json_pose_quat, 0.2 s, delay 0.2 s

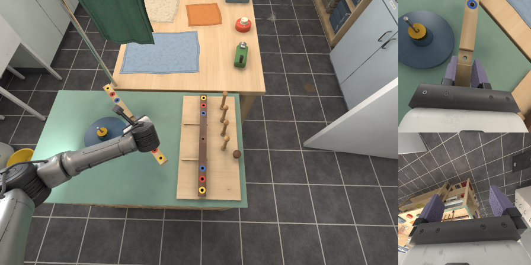R 38 -608 479, 7 -12 -99, -97 20 -10, 94. L 534 261 93, 57 50 -65, 66 -75 0, 30. Base. Head 2 66. Camera 219 2 738, 41 1 -91, 3 -100 0
{"right": {"position": [0.038, -0.608, 0.479], "rotation": [0.008, 0.628, -0.775, 0.068], "gripper": 0.094}, "left": {"position": [0.534, 0.261, 0.093], "rotation": [0.148, -0.849, -0.320, -0.392], "gripper": 0.030}, "base": [0.000, 0.000, 0.000], "head": [0.035, 1.152]}

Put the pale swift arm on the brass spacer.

{"right": {"position": [0.038, -0.607, 0.479]}, "left": {"position": [0.523, 0.334, 0.130], "rotation": [0.205, -0.793, -0.438, -0.371], "gripper": 0.001}}
